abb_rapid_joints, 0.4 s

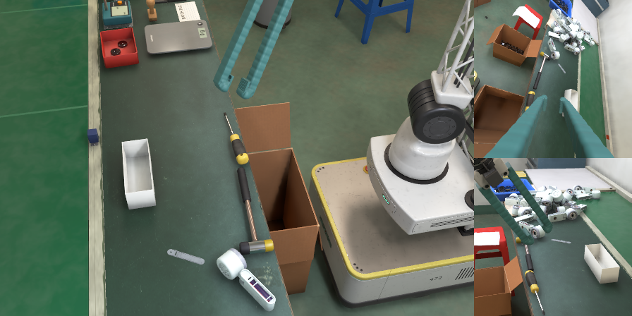R joints 17 -7 121 41 51 41, 680 30 223, 48 39 -79, 84 5 54, 40. Torso joints 132. Camera 871 995 1034, -14 -66 -74, -98 19 1
MoveAbsJ [17.0,-7.4,121.3,41.4,50.8,40.6], vmax, fine, tool0;
g_MoveTo 39.8;
Set_torso [131.8];

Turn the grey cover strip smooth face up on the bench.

MoveAbsJ [5.0,-8.0,124.1,35.4,36.0,40.9], vmax, fine, tool0;
g_MoveTo 21.8;
